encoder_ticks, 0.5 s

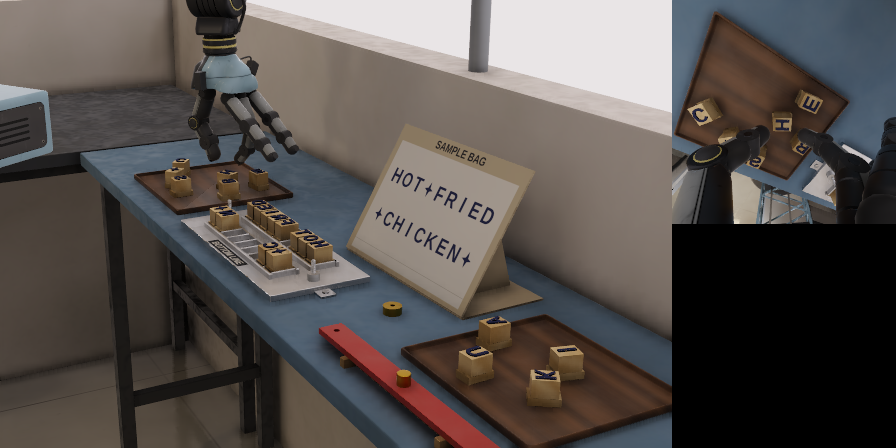R joints 0 43 1 107 -6 31 100, 699 -1 77, -1 -4 -100, -7 -100 5, 37, tips 0 -31 176, 30 125 157, 0 29 178, -30 125 157. Torso joints 556. Camera -700 -1039 535, 82 47 -33, 50 -87 0
2045,2538,2059,3263,1976,2397,3191,37,0,-31,176,30,125,157,0,29,178,-30,125,157,556

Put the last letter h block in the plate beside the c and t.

2044,2548,2058,3264,1977,2385,3190,37,0,-31,176,30,125,157,0,29,178,-30,125,157,556
